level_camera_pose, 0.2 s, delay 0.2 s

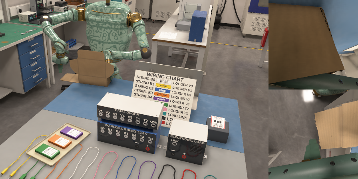R -528 843 1859, -6 100 0, 99 6 -16, 0. L -144 853 1773, 8 68 -73, 94 -30 -18, 23. Base. Camera 893, 2 46 89, 100 -5 0
R368711715494600500599506484000 L464713693508568427594470482023 B500500500

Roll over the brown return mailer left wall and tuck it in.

R368711714494600500599506484000 L465716693511567427593467484018
